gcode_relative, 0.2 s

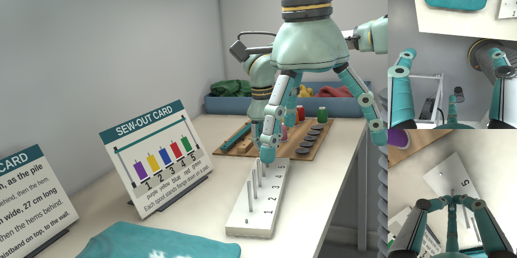R 454 -274 84, 0 0 -100, -5 100 0, 3, tips 0 -10 146, 8 4 146, -9 5 146. L 554 319 321, 0 0 -100, 0 -100 0, 142, tips 0 82 147, 71 -41 147, -71 -41 147. Camera 753 822 506, -9 -95 -29, -99 12 -11

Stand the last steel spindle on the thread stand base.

T1 G91 G1 X0.0 Y-0.1 Z9.0 A0.0 B0.0 C0.0 S2.7
T1 M100 (thumb) 0.0 -6.1 2.1
T1 M100 (index) 7.0 4.0 3.1
T1 M100 (middle) -7.1 4.0 3.0
